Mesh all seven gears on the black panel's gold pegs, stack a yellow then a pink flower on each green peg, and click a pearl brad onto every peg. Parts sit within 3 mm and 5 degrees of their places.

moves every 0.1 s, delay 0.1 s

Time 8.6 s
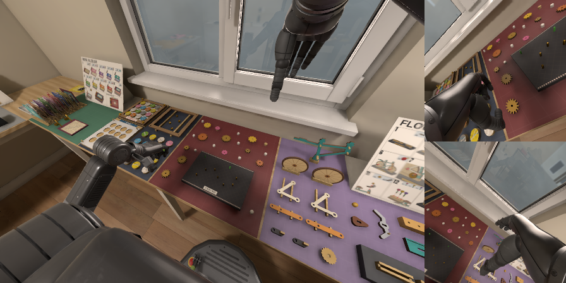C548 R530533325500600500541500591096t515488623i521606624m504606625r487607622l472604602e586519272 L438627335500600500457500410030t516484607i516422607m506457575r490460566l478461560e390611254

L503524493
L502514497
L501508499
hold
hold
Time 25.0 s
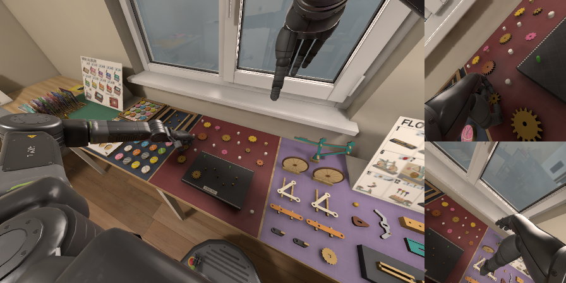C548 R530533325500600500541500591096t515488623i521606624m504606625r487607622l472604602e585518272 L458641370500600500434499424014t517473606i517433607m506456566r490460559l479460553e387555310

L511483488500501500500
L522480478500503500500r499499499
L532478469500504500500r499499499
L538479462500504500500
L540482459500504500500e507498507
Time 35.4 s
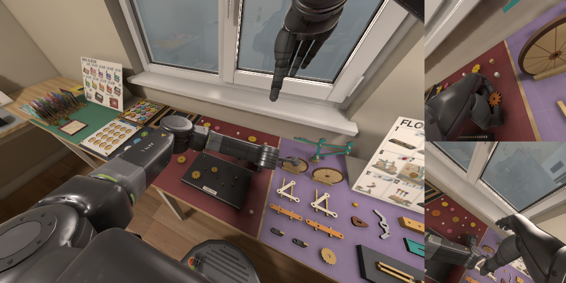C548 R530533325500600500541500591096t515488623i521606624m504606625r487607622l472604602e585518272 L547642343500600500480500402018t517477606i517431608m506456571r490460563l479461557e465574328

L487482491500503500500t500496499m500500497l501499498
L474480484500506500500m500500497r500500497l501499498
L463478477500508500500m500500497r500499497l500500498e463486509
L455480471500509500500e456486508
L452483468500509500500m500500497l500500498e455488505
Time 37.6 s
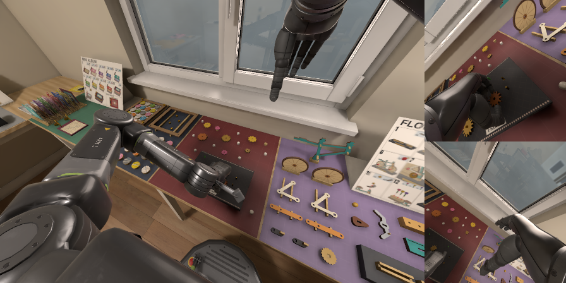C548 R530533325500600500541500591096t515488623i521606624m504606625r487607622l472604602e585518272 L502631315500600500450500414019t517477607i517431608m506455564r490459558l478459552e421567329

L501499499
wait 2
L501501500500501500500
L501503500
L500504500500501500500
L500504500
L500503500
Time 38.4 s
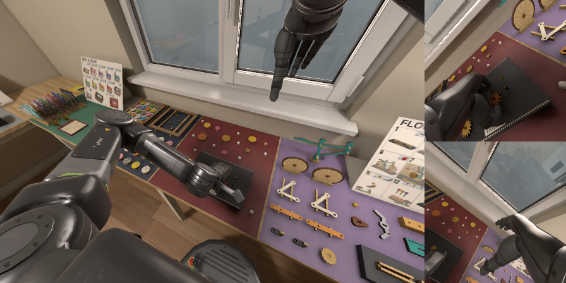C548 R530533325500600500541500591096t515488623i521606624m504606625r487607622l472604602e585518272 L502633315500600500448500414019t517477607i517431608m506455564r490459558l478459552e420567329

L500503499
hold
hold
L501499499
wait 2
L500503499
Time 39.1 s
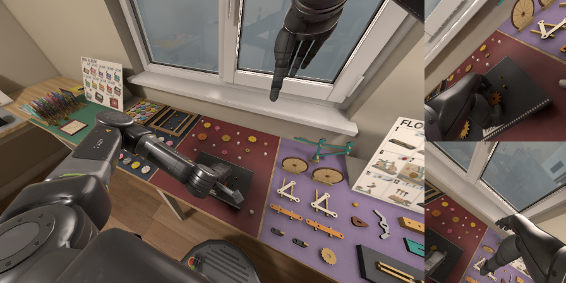C548 R530533325500600500541500591096t515488623i521606624m504606625r487607622l472604602e585518272 L502634315500600500448500414019t517477607i517431608m506455564r490459558l478459552e420568329

L500506499
L500507499
L501504499
L501502499
hold
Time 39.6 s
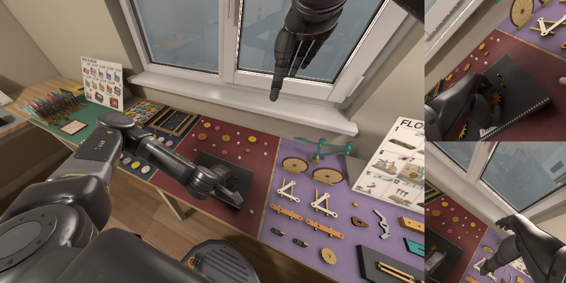C548 R530533325500600500541500591096t515488623i521606624m504606625r487607622l472604602e585518272 L502637315500600500448500414019t517477607i517431608m506455564r490459558l478459552e420570329

hold
Lt500498499i501504498r500499500
Lt500499500i500501500
Lt500501500i500499500r500501500
Lt500502500i500498500r500501500
Lt500502500i500497500
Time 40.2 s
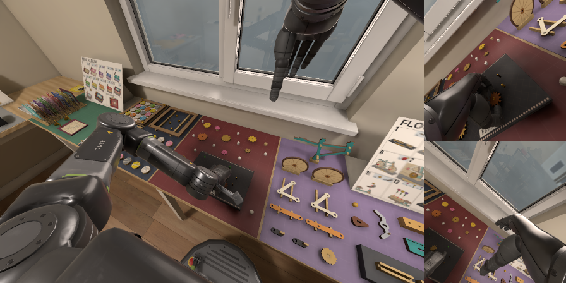C548 R530533325500600500541500591096t515488623i521606624m504606625r487607622l472604602e585518272 L502637315500600500448500414020t517478607i517430608m506455564r490459558l478459552e420570329

Lt500503500i500497500
hold
Lt499501500i499498500m500501503r500500502l500500502
Lm500501506r500501504l501502503
L500494499m500501507l500501503
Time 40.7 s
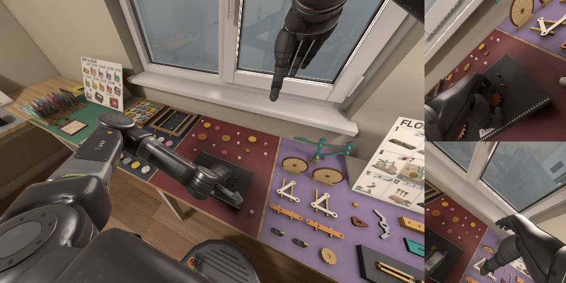C548 R530533325500600500541500591096t515488623i521606624m504606625r487607622l472604602e585518272 L502637315500600500448500414024t517480607i517426608m506456565r490459559l478459553e420570329

L500488499m500500506l501502503
L500479499m500500504r500500502l501501503e500487503
L501473499i500501500m500500503r500500502l501501503e500483504
L501474499r500500502l500500502
L500480498r500500502
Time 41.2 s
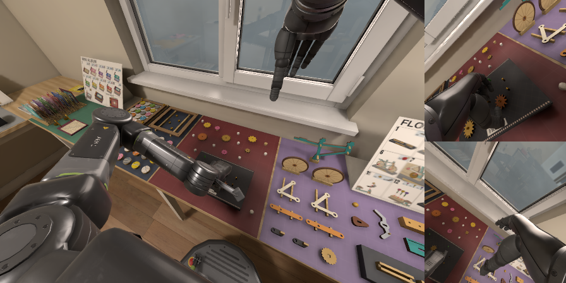C548 R530533325500600500541500591096t515488623i521606624m504606625r487607622l472604602e585518272 L502628315500600500448500414023t516480607i516427608m506457574r490460564l479461558e420564330

L500489499r500500502l500500501
hold
hold
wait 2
Lt501501503i500496505m500500504
Lt502509513i501486514m499498521
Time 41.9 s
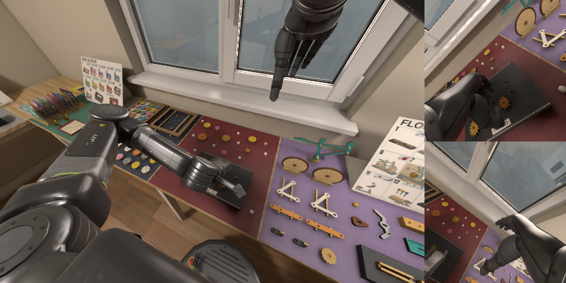C548 R530533325500600500541500591096t515488623i521606624m504606625r487607622l472604602e585518272 L502625315500600500448500414023t516480607i516427608m506457574r490460565l479461559e420563330

Lt500521517i504475516m498478542
Lt498528512i506474510m500445545
Lt499523504i505486503m501446529
Lt499513499i504496500m502459509
Lt499505499i502497499m501482500
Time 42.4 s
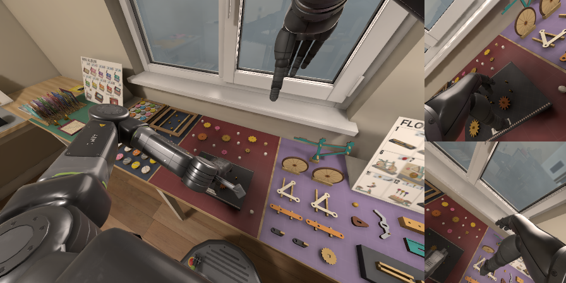C548 R530533325500600500541500591096t515488623i521606624m504606625r487607622l472604602e585518272 L502625315500600500448500414093t516509624i522397625m506406626r490460565l479461559e420563330

hold
hold
hold
Lm500499500
L500499500t500492501i500507501m500503500
L499499505t500487501i500513501m500509500
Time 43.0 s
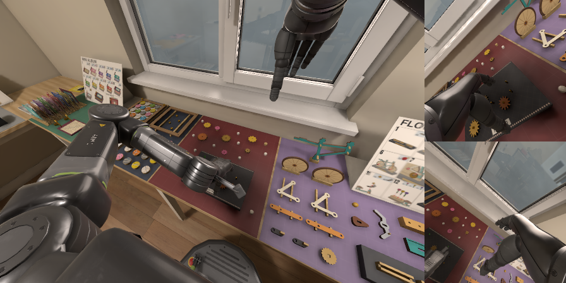C548 R530533325500600500541500591096t515488623i521606624m504606625r487607622l472604602e585518272 L502625315500600500448500414096t515511623i523395624m506394625r490460565l479461559e420563330

L498498513t500485501i500515501m500512500
L493497524500501500500t500493500i500506500m500512500
L487496534t500496500i500504500m500505500
L483496543500501500500t500498500m500505500e468483488
L483496548
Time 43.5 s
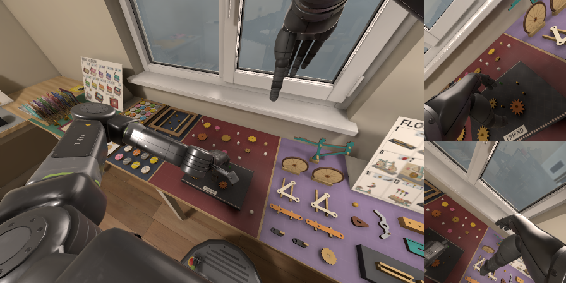C548 R530533325500600500541500591096t515488623i521606624m504606625r487607622l472604602e585518272 L498624329500600499447500415073t515497624i523410625m506408625r490460565l479461559e410558326

L483497551
L483498552501501500500
L482498552
L482499552500501500500
L482501551500501500500
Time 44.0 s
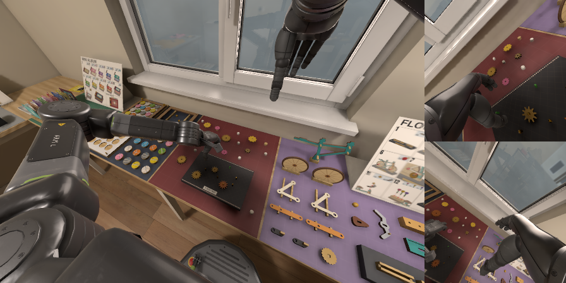C548 R530533325500600500541500591096t515488623i521606624m504606625r487607622l472604602e585518272 L490624355500600499446499416070t515496624i523410625m506411625r490460565l479461559e401554322

L483502551e500495500
L483504551e503496502
L483506551501501500500e508498505
L485509545e508501505
L486507540
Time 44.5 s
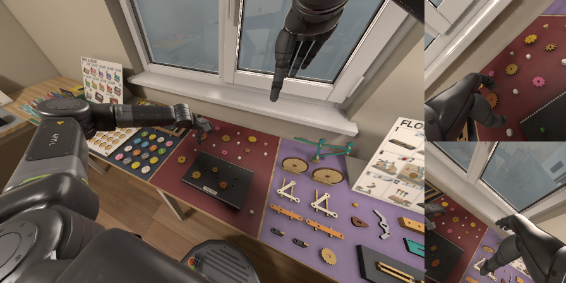C548 R530533325500600500541500591096t515488623i521606624m504606625r487607622l472604602e585519272 L481627380500600499445499417070t515496624i523410625m506411625r490460565l479461559e403553323

L490505530
L493504520
L497503509501501500500
L499503502
hold
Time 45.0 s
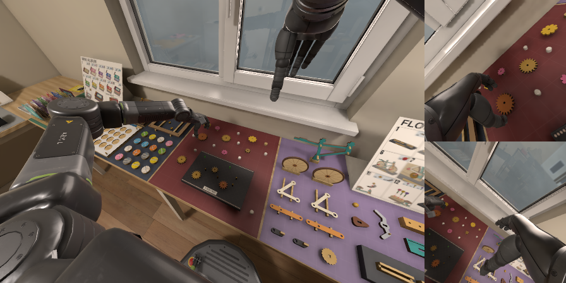C548 R530533325500600500541500591096t515488623i521606624m504606625r487607622l472604602e585518272 L478630389500600500444500417070t515496624i523410625m506411625r490460565l479461559e406554325

hold
hold
L501505498
L502512498500499499500
L502515498
L501512498
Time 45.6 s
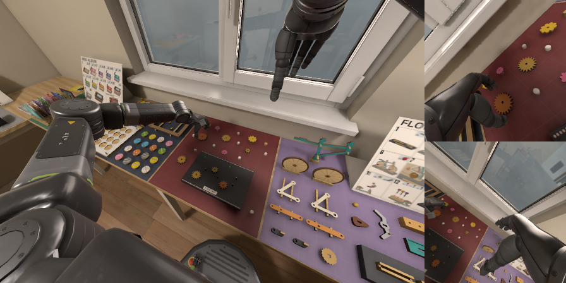C548 R530533325500600500541500591096t515488623i521606624m504606625r487607622l472604602e585518272 L479634389500600500444500417070t515496624i523410625m506411625r490460565l479461559e407556325

L500508498
L500506498
L500503499
hold
hold
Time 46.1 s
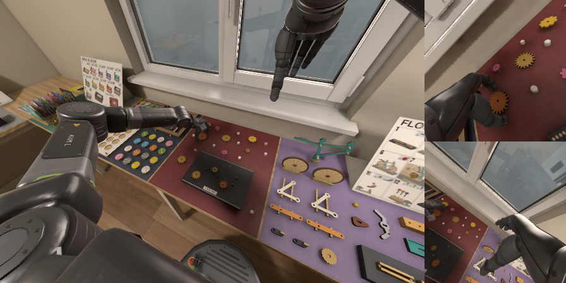C548 R530533325500600500541500591096t515488623i521606624m504606625r487607622l472604602e585518272 L479637389501600500444500417070t515496624i523410625m506411625r490460565l479461559e407558325

Lt500496500i500503500m500503500
Lt500494500i500509500m500508500
Li500511500m500510500
Lt500495500i500505500m500505500
Lt500495500i500504500m500505500
hold
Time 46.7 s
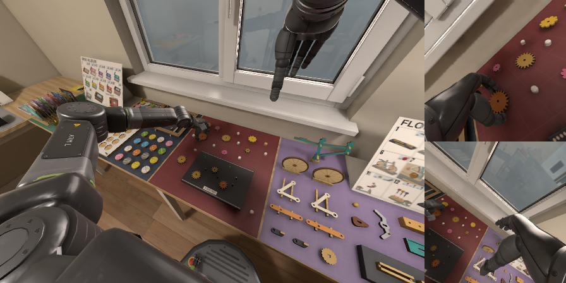C548 R530533325500600500541500591096t515488623i521606624m504606625r487607622l472604602e585518272 L479637389501600500444501417056t515490624i523419625m506418625r490460565l479461559e407558325

Lt500499500i501500500m500501500
Lt500496500i500501500m500502500r500500499l500499499
Lr500500497l500499498
Lt500495500i500503500m500503500l501500497
L501495499t500495500r500500497l500500497
L501491497i500503500m500504500r500499498
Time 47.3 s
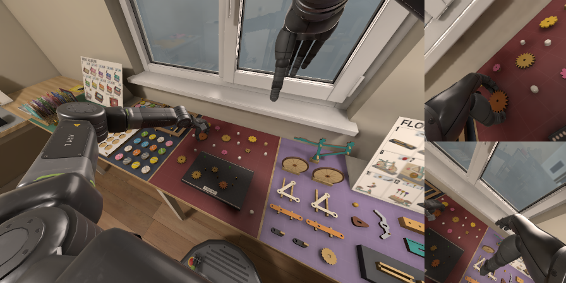C548 R530533325500600500541500591096t515488623i521606624m504606625r487607622l472604602e585518272 L479637389501600500444500417053t515488624i524421625m506419625r490460563l479461557e407558325

L502486489500498500500t500495500r500499498l500499498
L503484479500496500500e490491495
L504482466500494500500
L505480456500494500500
L505481451500493501500
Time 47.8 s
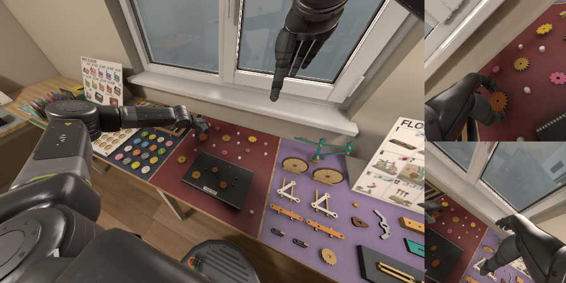C548 R530533325500600500541500591096t515488623i521606624m504606625r487607622l472604602e585518272 L480631380501600500450500414052t515488624i524421625m506420626r491459561l479460555e401555322

L506482450500493501500
L507487449500493500500
L507491448499493500500
L506497448499493500500e499501499
L506499447499493501500
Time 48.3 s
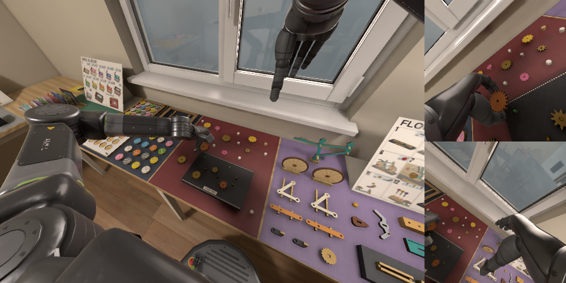C548 R530533325500600500541500591096t515488623i521606624m504606625r487607622l472604602e585519272 L482625358501600501459501409052t515488624i524421625m506420626r491459561l479460555e397555319

L506501451500493501500
L506502457500493500500
L504502468500494500500
L503502478499495500500
L502502489
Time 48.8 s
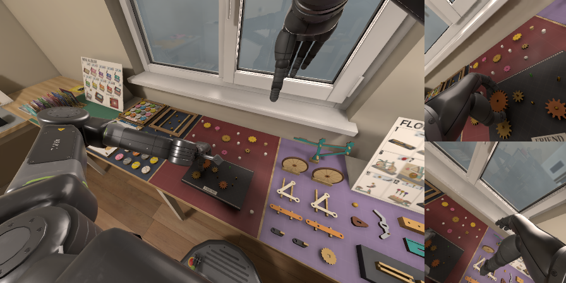C548 R530533325500600500541500591096t515488623i521606624m504606625r487607622l472604602e585519272 L484626335501600501471501404052t515488624i524421625m506420626r491459561l479460555e400559321

L501503495
hold
hold
L501499499
hold
hold
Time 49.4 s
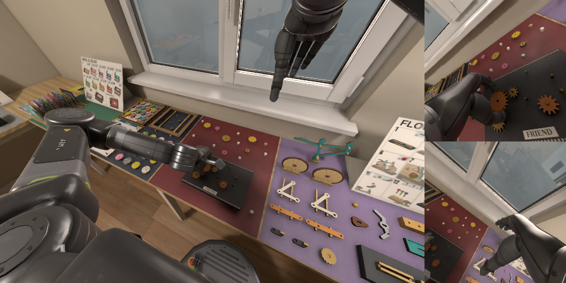C548 R530533325500600500541500591096t515488623i521606624m504606625r487607622l472604602e585519272 L484627333501600500473500404052t515488624i524421625m506420626r491459561l479460555e401560321

L501501499500501501500
L502504499
L501505499501501501500
L501504499
L500503499
L500503499
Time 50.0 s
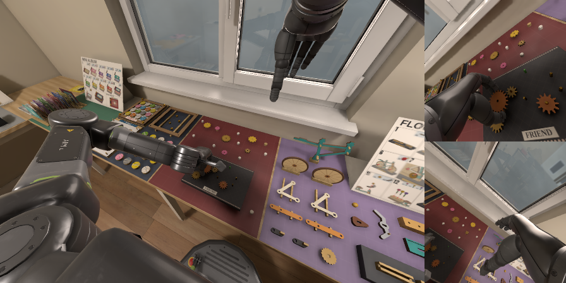C548 R530533325500600500541500591096t515488623i521606624m504606625r487607622l472604602e585519272 L485629334499600501472500404052t515488624i524421625m506420626r491459561l479460555e402561322

hold
hold
hold
L501502499
L501506499e502499502
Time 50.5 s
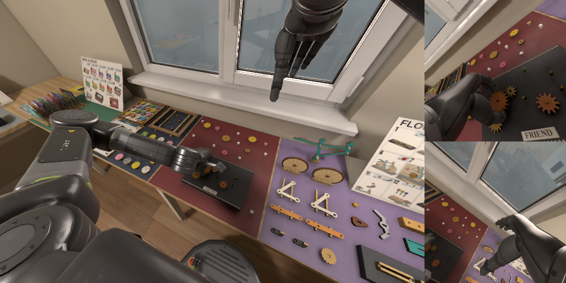C548 R530533325500600500541500591096t515488623i521606624m504606625r487607622l472604602e585519272 L485630334499600501472500404052t515488624i524421625m506420626r491459561l479460555e402561322

L501507499e502500502
L501505499t501495500m500503499r499499499
hold
hold
hold
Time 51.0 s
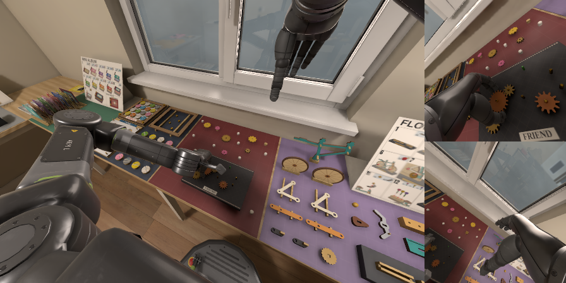C548 R530533325500600500541500591096t515488623i521606624m504606625r487607622l472604602e585518272 L485633334499600501472500404053t515488625i524421625m506420625r490458560l479460554e403562322

Lt501496500m500502500
Lt500499500i500501500m500501500
Lt500501500i500499500m500499500
Lt500501500i500498500m500499500
Lt500502500i500497500m500498500
Lt500503500i500497500m500497500
L500499499t500504500i500497500m500496500
Lt500502500i500496500m500497500r500500502l500500502
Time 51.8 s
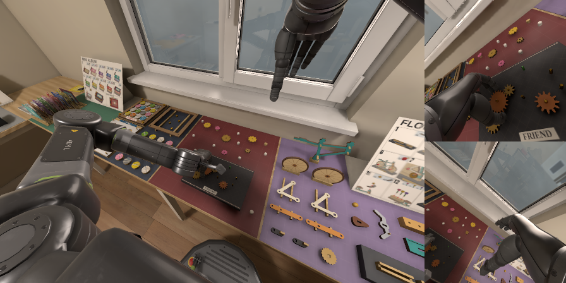C548 R530533325500600500541500591096t515488623i521606624m504606625r487607622l472604602e585518272 L485633333499600501472500404058t515491625i524418625m506417625r490458560l479460554e403562322

L500498499r500500503
L500495499t500499500l500500503
L501490499r500500502
L501488499r500500502l500500502
L501488500
